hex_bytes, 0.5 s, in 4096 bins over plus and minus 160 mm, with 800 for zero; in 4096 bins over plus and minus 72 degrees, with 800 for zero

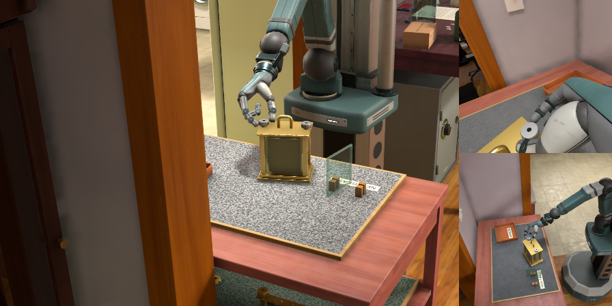R 46 736 1723, 30 64 -70, -95 10 -31, 16, tips 15 25 124, 16 69 125, 7 43 73. Base. Camera 897, -2 43 90, 100 5 0

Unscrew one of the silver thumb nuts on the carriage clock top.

80D8008078167A47E0E777FE8268028017B5801800800800800800800
